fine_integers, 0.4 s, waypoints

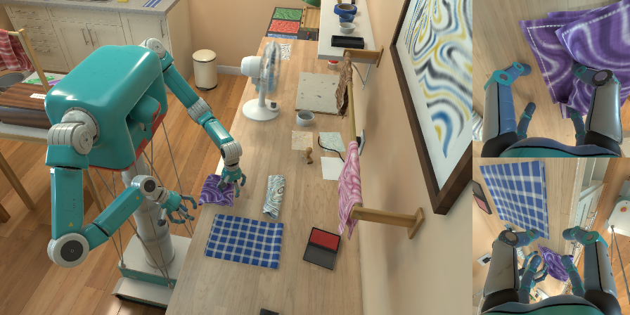R 322 -208 1007, 56 19 -80, -66 69 -30, 50, tips 0 -32 123, 31 0 123, 0 32 123, -32 0 123. L 433 22 927, 0 0 -100, -79 -62 0, 80, tips 0 47 123, 46 0 123, 0 -47 123, -46 0 123. Base. Camera 669 -909 2011, -16 71 -69, 98 22 -1
32235,-20791,100689,-10282,22844,-817,4968,0,-3156,12315,3132,0,12317,0,3152,12299,-3181,0,12301,43261,2155,92670,-28237,13768,-9,8024,0,4701,12328,4645,0,12328,0,-4664,12300,-4646,0,12339,0,0,0

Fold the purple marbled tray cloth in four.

32238,-20781,100708,-10294,22856,-801,4970,0,-3125,12313,3081,0,12310,0,3103,12292,-3130,0,12296,40998,2107,92681,-28253,13777,42,8014,0,4690,12255,4679,0,12329,0,-4623,12319,-4680,0,12340,2,0,0
